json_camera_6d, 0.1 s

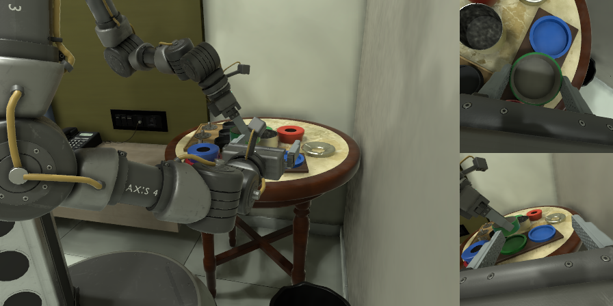R 82 -20 726, 38 -37 85, 92 11 -36, 110. L 39 -60 898, 52 75 39, 15 37 -92, 78. Base. Camera 532, -4 -92 -38
{"right": {"position": [0.082, -0.020, 0.726], "rotation": [-0.037, -0.923, -0.384, 0.924, 0.115, -0.364], "gripper": 0.110}, "left": {"position": [0.039, -0.060, 0.898], "rotation": [0.838, -0.539, -0.084, 0.149, 0.375, -0.915], "gripper": 0.078}, "base": [0.000, 0.000, 0.000]}

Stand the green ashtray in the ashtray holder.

{"right": {"position": [0.082, -0.020, 0.725], "rotation": [-0.037, -0.922, -0.385, 0.924, 0.115, -0.364], "gripper": 0.110}, "left": {"position": [0.035, -0.059, 0.900], "rotation": [0.838, -0.540, -0.080, 0.154, 0.374, -0.915], "gripper": 0.068}, "base": [0.000, 0.000, 0.000]}
